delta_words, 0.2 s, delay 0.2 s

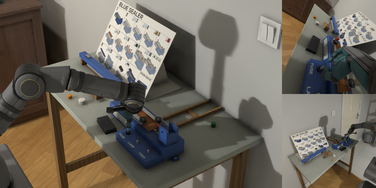R -48 946 1290, -4 100 0, -6 0 100, 7, tips 15 25 90, 15 54 92, 5 36 62. Base. Camera 1018, 0 54 84, 100 0 0

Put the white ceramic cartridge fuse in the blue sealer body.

R right 1 up 2 tipaway 0 close 2t500502500i500497500m500500499 B500500500
